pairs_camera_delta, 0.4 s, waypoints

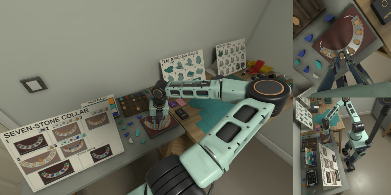R 63 165 769, 0 73 69, 100 -2 1, 17. Base. Head -29 43. Camera 1556, 0 -73 -68

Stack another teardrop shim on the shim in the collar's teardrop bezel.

position x=-1 y=+0 z=-1 rotation rx=+0.1 ry=+0.0 rz=+0.0 grip=+5 | base forward=+0 left=+0 turn_left=+0.0
